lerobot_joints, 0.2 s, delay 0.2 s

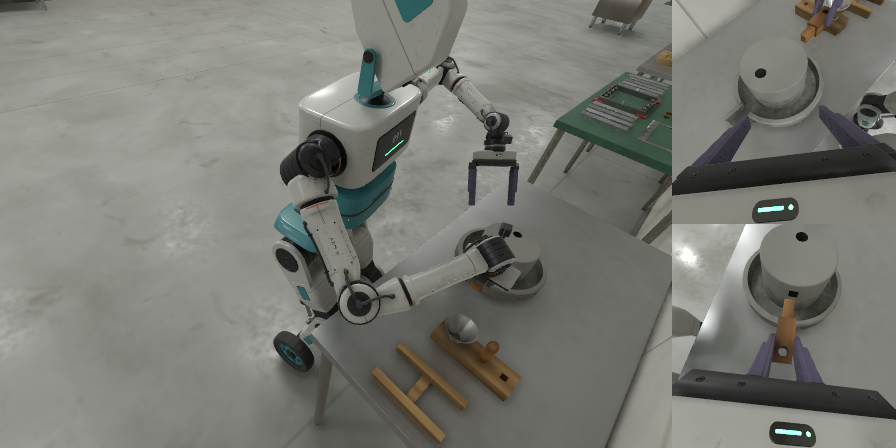R joints 51 23 -49 95 -109 83 -30, 488 3 868, 6 54 -84, 99 -11 0, 31. L joints 65 96 -77 124 -76 44 -31, 409 309 903, 40 -47 -79, -76 -65 0, 128. Torso joints 335. Base. Camera 435 -739 1599, -36 62 -69, 82 57 8
{"right_j1.pos": 50.9, "right_j2.pos": 23.0, "right_j3.pos": -49.1, "right_j4.pos": 95.0, "right_j5.pos": -109.3, "right_j6.pos": 83.4, "right_j7.pos": -29.9, "right_grip.pos": 25, "left_j1.pos": 64.7, "left_j2.pos": 96.3, "left_j3.pos": -77.1, "left_j4.pos": 123.8, "left_j5.pos": -75.7, "left_j6.pos": 44.1, "left_j7.pos": -31.1, "left_grip.pos": 100, "t1.pos": 334.7, "forward.pos": 0.0, "left.pos": 0.0, "turn_left.pos": 0.0}

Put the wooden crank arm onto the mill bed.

{"right_j1.pos": 50.7, "right_j2.pos": 20.9, "right_j3.pos": -50.0, "right_j4.pos": 92.7, "right_j5.pos": -111.4, "right_j6.pos": 81.8, "right_j7.pos": -29.6, "right_grip.pos": 0, "left_j1.pos": 64.7, "left_j2.pos": 96.3, "left_j3.pos": -77.1, "left_j4.pos": 123.8, "left_j5.pos": -75.5, "left_j6.pos": 44.1, "left_j7.pos": -31.3, "left_grip.pos": 100, "t1.pos": 334.5, "forward.pos": -0.1, "left.pos": 0.0, "turn_left.pos": 0.0}
